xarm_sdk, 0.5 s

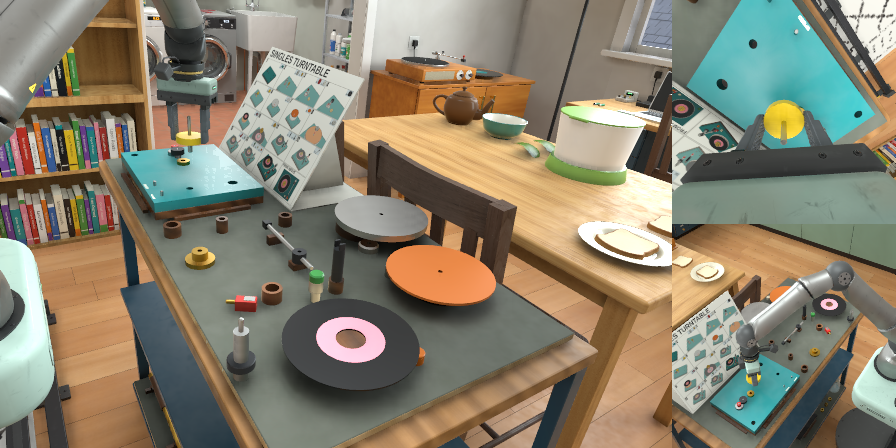R 456 409 926, 0 -1 -100, -77 64 0, 55. Base. Camera 155 -609 1249, 51 74 -44, 85 -53 8
arm.set_servo_cartesian([456.3, 409.4, 925.7, -180.0, -0.4, -129.9])
arm.set_gripper_position(422)
base.move(0.0, 0.0, 0.0)

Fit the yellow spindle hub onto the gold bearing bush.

arm.set_servo_cartesian([449.8, 443.4, 906.8, -180.0, -0.2, -129.9])
arm.set_gripper_position(345)
base.move(0.0, -0.1, 0.0)
